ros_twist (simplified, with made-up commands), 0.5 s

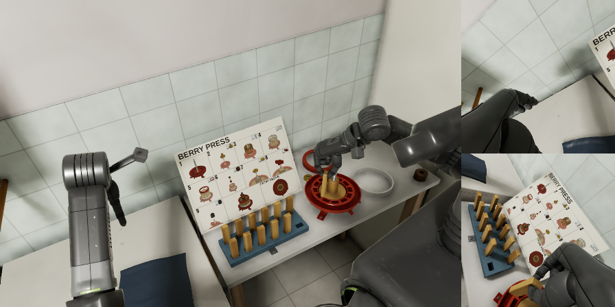R 410 -182 209, 0 -1 -100, 86 51 0, 1, tips 15 34 124, 16 55 126, 7 45 63, -10 43 56, -22 42 51. L 551 391 338, 0 0 -100, -100 0 0, 96, tips 15 12 123, 21 -106 124, 4 -106 125, -13 -107 122, -28 -104 102. Base. Camera -66 387 883, 69 -37 -62, -54 -83 -10

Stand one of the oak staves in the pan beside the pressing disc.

right_twist: {linear: {x: -0.027, y: -0.125, z: 0.002}, angular: {x: 0.02, y: 0.01, z: 0.72}}
right_gripper: {position: 0.000}
right_thumb: {thumb_x: 0.000, thumb_y: 0.000, thumb_z: 0.000}
right_index: {index_x: 0.000, index_y: 0.000, index_z: 0.000}
right_middle: {middle_x: 0.000, middle_y: 0.000, middle_z: 0.000}
right_ring: {ring_x: 0.000, ring_y: 0.000, ring_z: 0.000}
right_little: {little_x: 0.000, little_y: 0.000, little_z: 0.000}
left_twist: {linear: {x: -0.001, y: -0.001, z: 0.001}, angular: {x: 0.00, y: 0.00, z: 0.00}}
left_gripper: {position: 0.096}
left_thumb: {thumb_x: 0.000, thumb_y: 0.000, thumb_z: 0.000}
left_index: {index_x: 0.000, index_y: 0.000, index_z: 0.000}
left_middle: {middle_x: 0.000, middle_y: 0.000, middle_z: 0.000}
left_ring: {ring_x: 0.000, ring_y: 0.000, ring_z: 0.000}
left_little: {little_x: 0.000, little_y: 0.000, little_z: 0.000}
cmd_vel: {linear: {x: 0.000, y: 0.000}, angular: {z: 0.000}}
